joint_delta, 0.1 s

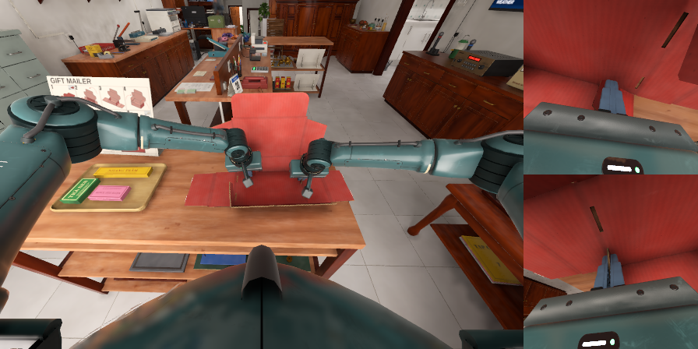R joints 85 36 -106 99 54 -63 76, 546 -143 26, 47 1 -88, -1 100 0, 2. L joints 93 18 -115 85 73 -53 77, 562 45 29, 39 -11 -92, 1 99 -11, 0. Torso joints 374. Base. Head 0 46. Camera 108 0 484, 70 0 -71, 0 -100 0

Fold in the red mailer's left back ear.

R491495495487503509494498 L518550518547540495470501 B500500500 E500500
